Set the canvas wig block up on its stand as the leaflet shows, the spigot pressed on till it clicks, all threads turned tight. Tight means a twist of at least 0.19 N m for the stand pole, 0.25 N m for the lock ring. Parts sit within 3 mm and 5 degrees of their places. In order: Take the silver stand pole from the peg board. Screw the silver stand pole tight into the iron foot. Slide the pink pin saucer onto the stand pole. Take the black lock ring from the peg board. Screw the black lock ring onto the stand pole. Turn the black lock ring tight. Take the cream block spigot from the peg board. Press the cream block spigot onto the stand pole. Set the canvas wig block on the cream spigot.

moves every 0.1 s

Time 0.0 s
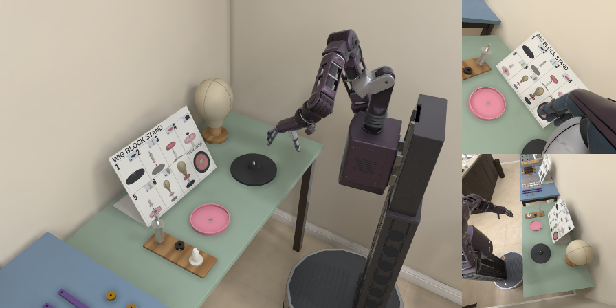C539 R544729541500600500407500537081t513490603i518589604m503590605r489590602l476588586e592664592

hold
B501503499
B502512495
B505525489
R498501496 B508538483
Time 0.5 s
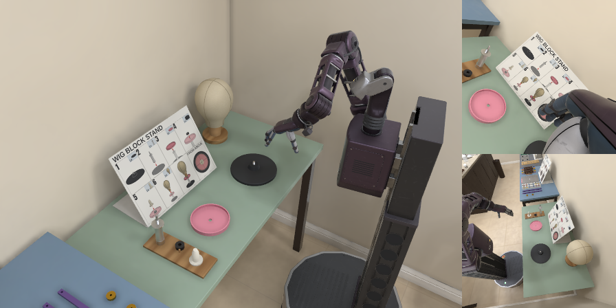C539 R541729538500600500408500539081t513490603i518589604m503590605r489590602l476588586e590664588

B510548479
B512557476
R499500499 B513562474
B514566471
B514565471
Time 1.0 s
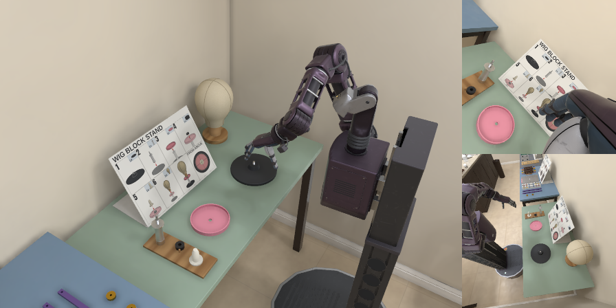C539 R524729521500600500411500547081t513490603i518589604m503590605r489590602l476588586e577664567

B514562473
B513558475
B511551478
B508541482
B506529487
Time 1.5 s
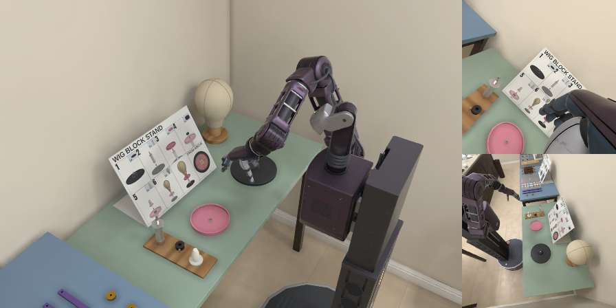C539 R505729505500600501416500554081t513490603i518589604m503590605r489590602l476588586e563664548

B503516493
hold
hold
hold
hold
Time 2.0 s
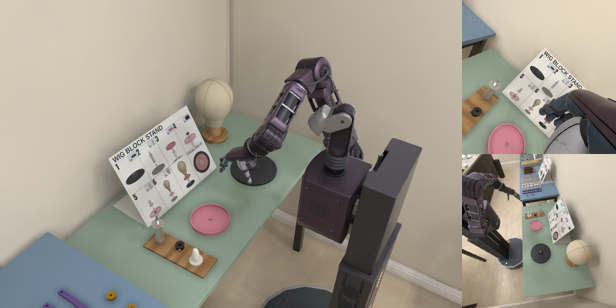C539 R504729505500600500416500555081t513490603i518589604m503590605r489590602l476588586e561664545

hold
hold
hold
R496503500500499500500t500501500i500499500r500499500
R491506500500497500500r500497500l500498501
R482512502500494500500t500511503i500494502m500496501
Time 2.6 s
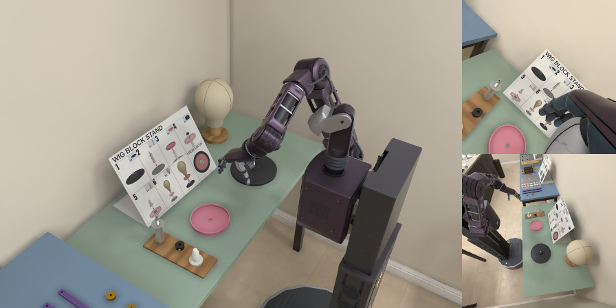C539 R502730505500600500415500553081t513491603i518588604m503590605r489589602l476587586e559665545

R474517503500491500500t500505501i500496501m500495500r500495500l500497502e476515511
R465523504500488500500i500496501e462529521
R459527504500486500500t500503500i500497500m500496500r500495500e455541527
R456529505500485501500i500500499m500496500r500496500l500497501e455549528
R455530504500484501500t500504500i500497499m500495500r500495500l500496502e460551524
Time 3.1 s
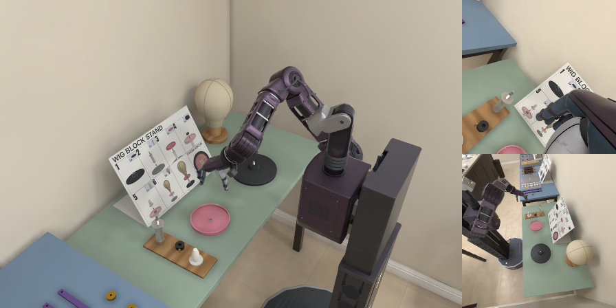C539 R485742507501600501406501535071t513498605i517579607m503583606r490582602l476584588e541681555

R456529504500484501500r500495500l500497501e466552520
R456529504500485501500t500502499i500496498m500496499r500495500l500494503e471551515
R456529504500485501500t500503500i500501499m500495500r500496500l500499501e475551511
R456530504500484501500t500504500i500498499m500495500r500497500l501495502e478551506
R456529505500484501500t500505500m500498500r500498500l501497501e481552502
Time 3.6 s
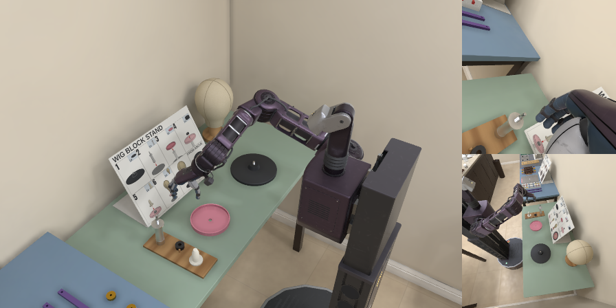C539 R462757509501600500400501508061t513502605i517576606m503576605r490575602l476578591e527707562

R456529505500485501500t501520499i500490500m500496500e484547495
R458530505500485501500t500507500i500496500
R460530503500485501500t500497500i500501500m500499500
R466527503500487502500i500504500
R474523502499489502500m500501500
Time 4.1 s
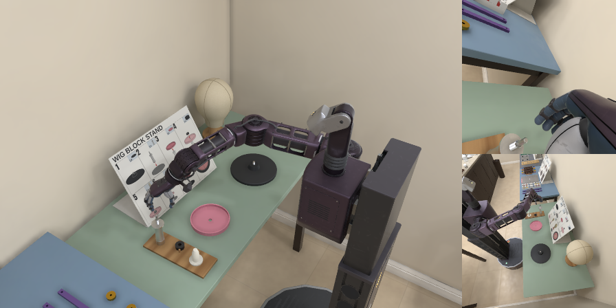C539 R443771512501600500401501484050t513510605i517572605m503573605r490574602l477574592e519726555

R484516501500492501500
R492510501500495501500
R497505500
hold
R501500499
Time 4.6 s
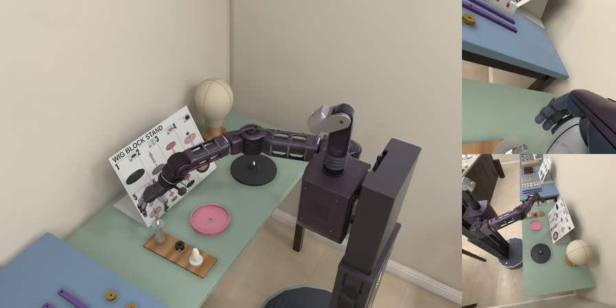C539 R437777512500600500403500474056t513505605i517574605m503574605r490574602l477574592e518732551

hold
hold
R501504499
R501511498
R501517498
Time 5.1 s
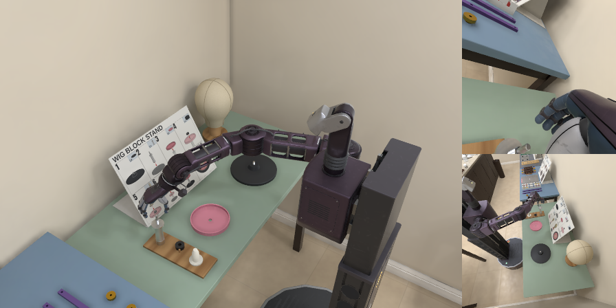C539 R437779512500600500403500474056t513505605i517574605m503574605r490574602l477574592e518733552

R502520498
R502521498
R501521499t500504500i500495500m500495500r500495500l499497500
R500518500l499496500
R501515499t500504500m500495500r500495500l500497500
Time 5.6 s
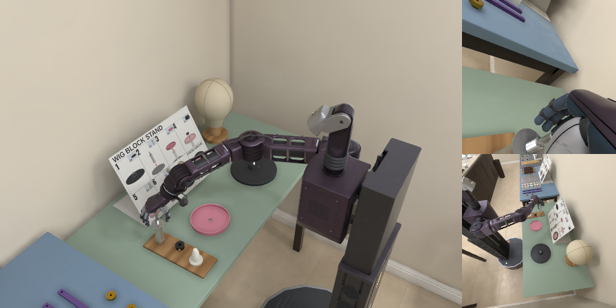C539 R437790512500600500403500474050t513507605i517570605m503570605r490571602l477570593e518738551

R501508499t500504500i500495500m500495500r500495500l500500499e500510499
R501503499500499500500t500504500i500495500m500495500r500495500l500502498e501509500
Rt500504500i500495500m500495500r500495500l499503498e499505499
R501499500500500500500t500504500i500495500m500495500r500495500l499507498
Rt500499500i500495500m499500500r500495500
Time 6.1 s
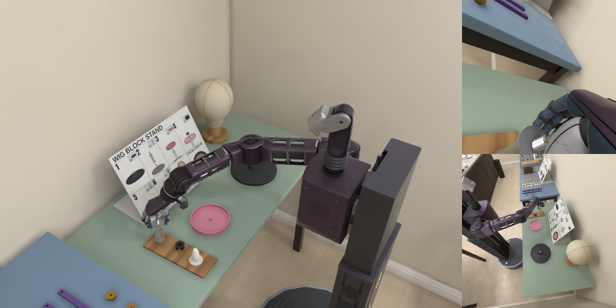C539 R437792512500600500404500473041t513511605i517564605m503564605r490564602l477571592e518741551

Rt500506499i500497499m500499499r500495500l500501500
Rt501519497i500492499m500496499l500498500
Rt502530492i500487497m501493498
Rt502525494l500499500
Rt502525493i499483496m500490497r500498500l500498500
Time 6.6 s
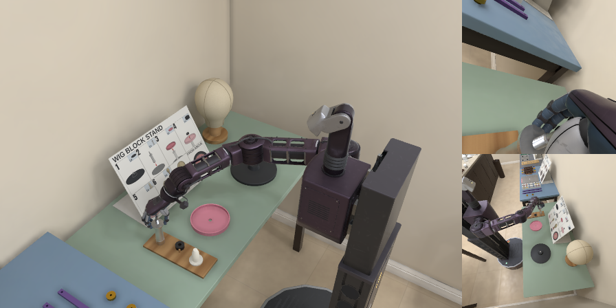C539 R437792512500600500404500474037t513515604i518564606m503565605r490559602l477572592e518741551

Rm500489497
R501499499t502525493r500498500
Rt502526493i499482496l500498500
hold
Rt502528492m501489498
Rl500498500
Rt502529491i500481495
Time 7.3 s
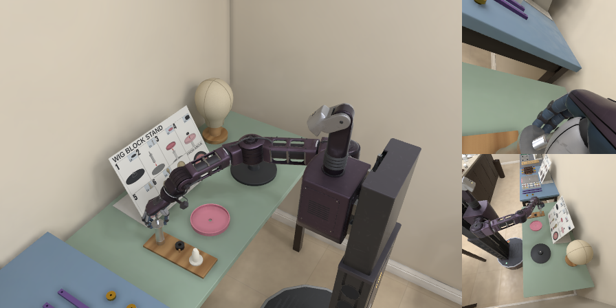C539 R437792512500600500404500474037t513515604i518564605m503564605r490558602l477569592e518741551

R501495499
R501490499
R503481500500501500500l500498500
R506472502500502500500
R513467508500505500500e506483521
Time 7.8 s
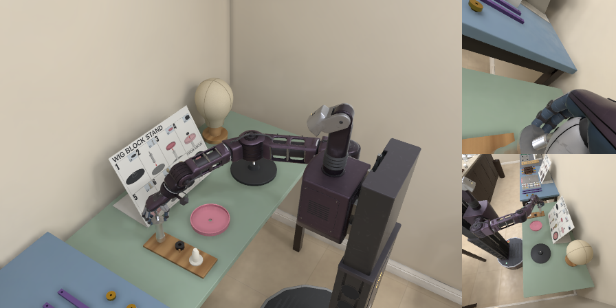C539 R438787512500600500403500474036t513515604i519563605m503564606r490557602l477566592e519737553

R523470515500507500500e509486532
R533479523500509500500m501488496l500498500e517487543
R542489529500510500500
R547496532500511499500
R549498532500511499500
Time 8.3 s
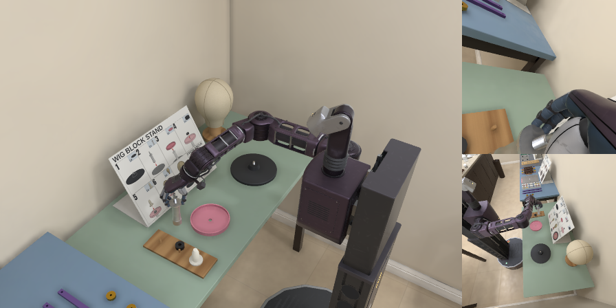C539 R453777522499600500401499488036t513515604i519563605m504564605r490557602l477564592e528731574

R549499532500511499500l500498500
R549500532500510499500
R549500533500510499500e535486535
R548499532500511499500t503529491l500498500e535479529
R548499534500511499500e539475527
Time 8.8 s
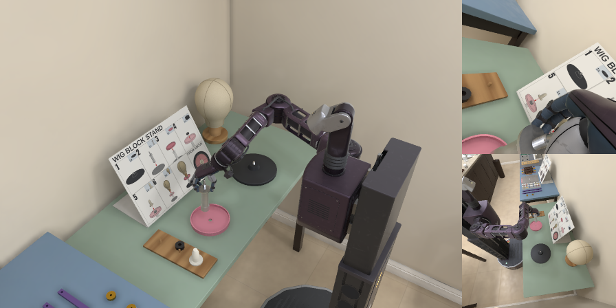C539 R479776541499600500400499509036t513515605i519563605m504564605r490557602l477562592e545725593

R546500536500511498500e542482526
R542499540500511498500i498482495l501498500e545489525
R537500544500511499500e549496524
R532500548501510499500e550503521
R528499550501509499500e552505518
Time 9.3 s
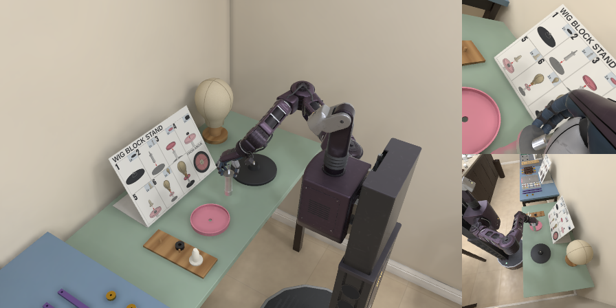C539 R500776562499600500404500527037t514515605i518563605m504564605r490557602l477559592e568721605

R527499552500506499500e555506514
R526499552500504500500
R526499552
R525498552
R525499551
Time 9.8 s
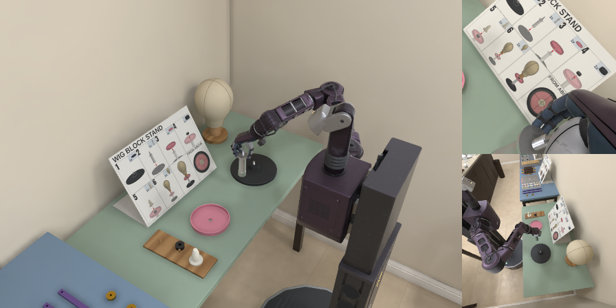C539 R513776589500600500406500534037t514515605i518563605m504564605r490557602l477559592e596725610

R525499551
R523502546
R520505539
R514507528
R508507516
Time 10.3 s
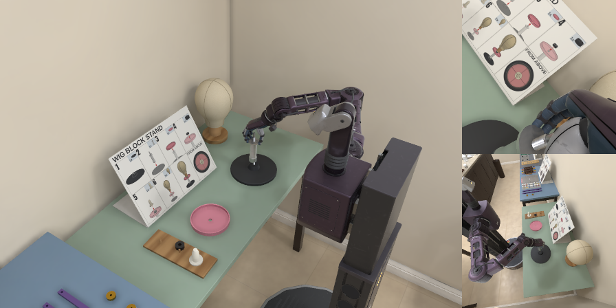C539 R523778609500600499406500534037t514515605i518563605m504564605r490557602l477559592e613729608

R503505506
R501502502
hold
hold
R500499498
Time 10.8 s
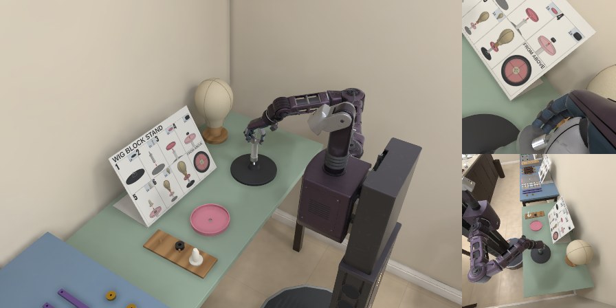C539 R525780612500600500406500534037t514514605i518563605m504564605r490557602l477559592e614730607

hold
R500500498501500499500
R499502497
R499504497502500499500
R499504497
R499504498
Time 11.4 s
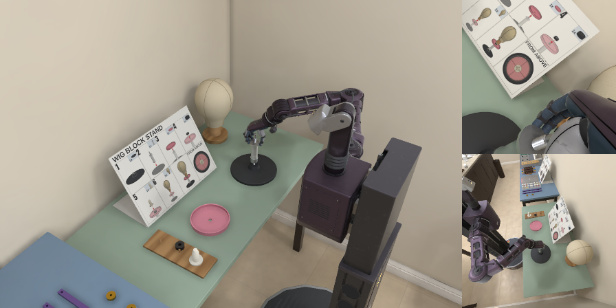C539 R525782612501600502406501534037t514514605i518563605m504564605r490557602l477559592e613730608

R500505498
R500505499
R500505499
R500499499
hold
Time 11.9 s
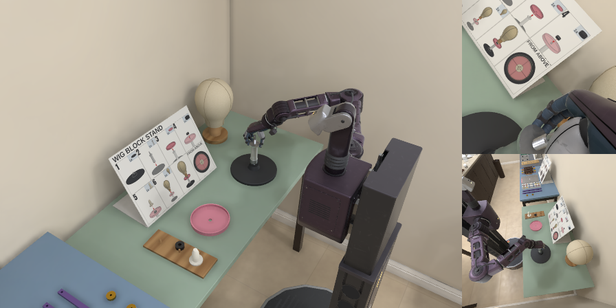C539 R524783611501600502406500534036t514514605i518563605m504564605r490557602l477559592e613731608

R500499500
Rt501529491i499483496l500499500
hold
hold
hold
R500500499
R500501499
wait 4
R500499500
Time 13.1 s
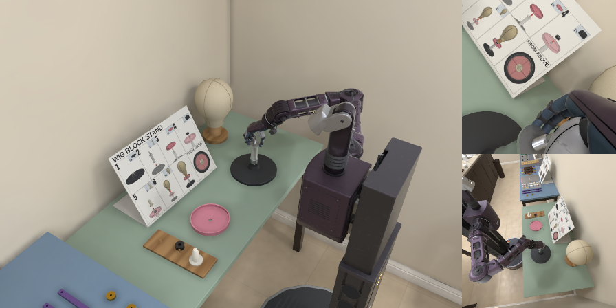C539 R524783612501600502406500534037t514514604i518563605m504564605r490557602l477558592e613731608

hold
hold
R500498498
R500499497
R500500498
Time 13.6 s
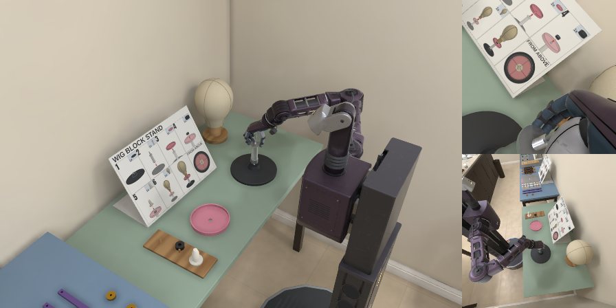C539 R525783612501600502406501534037t514514604i518563605m504564605r490557602l477558592e613731608

hold
R500501499
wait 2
R500501500
R499500499
R498499498
hold
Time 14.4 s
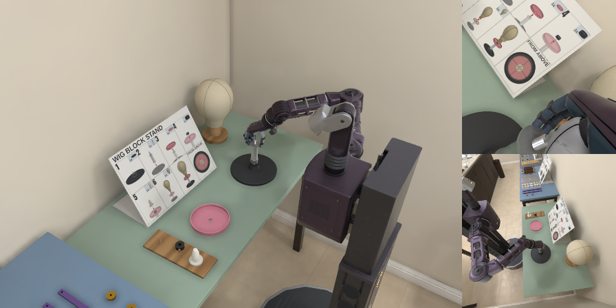C539 R524783611501600502406501534037t514514604i518563605m504564605r490557602l477558592e613731608

R498498500
hold
R499499499
R499501498
hold
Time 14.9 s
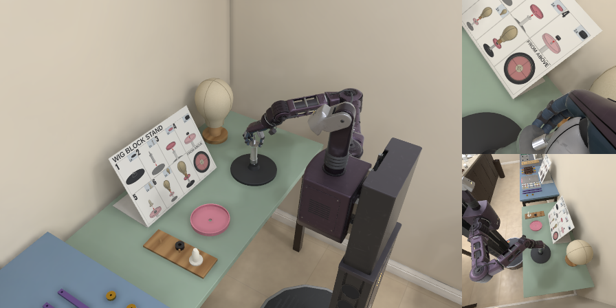C539 R524783611501600502406500534037t514514604i518563605m504564605r490557602l477558592e612731608

R500502499
R501502500
R501500501
hold
R500500500
hold
R500501498
